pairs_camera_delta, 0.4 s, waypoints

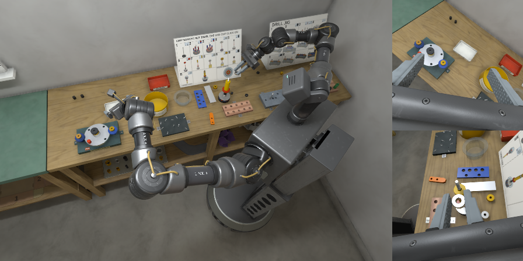R 244 -352 1344, -71 59 38, -44 -80 41, 22. L -343 -111 992, -58 -17 80, 69 -62 37, 108. Base. Camera 1244, 4 -48 -88

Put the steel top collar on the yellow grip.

R: position x=-26 y=+11 z=-6 rotation rx=+0.0 ry=+0.0 rz=+0.1 grip=-22 | L: position x=+0 y=+0 z=+0 rotation rx=-0.1 ry=-0.1 rz=+0.0
